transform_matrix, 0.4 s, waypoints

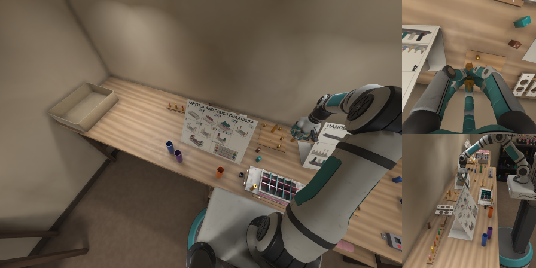R 629 -134 977, 0 0 -100, 69 72 0, 14, tips 0 -13 146, 13 -4 146, 9 12 146, -9 13 146, -14 -5 146. Base. Camera 9 212 1676, 52 20 -83, 36 -93 0
matrix: -0.725 0.689 0.005 0.629 0.689 0.725 -0.001 -0.134 -0.004 0.002 -1.000 0.977; gripper: 0.014; thumb: 0.000 -0.013 0.146; index: 0.013 -0.004 0.146; middle: 0.009 0.012 0.146; ring: -0.009 0.013 0.146; little: -0.014 -0.005 0.146
base: 0.000 0.000 0.000

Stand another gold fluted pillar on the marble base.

matrix: -0.992 0.123 -0.008 0.521 0.123 0.992 0.002 -0.187 0.008 0.000 -1.000 0.977; gripper: 0.000; thumb: 0.000 0.006 0.133; index: -0.014 0.004 0.125; middle: -0.007 -0.009 0.126; ring: 0.007 -0.011 0.126; little: 0.014 0.004 0.125
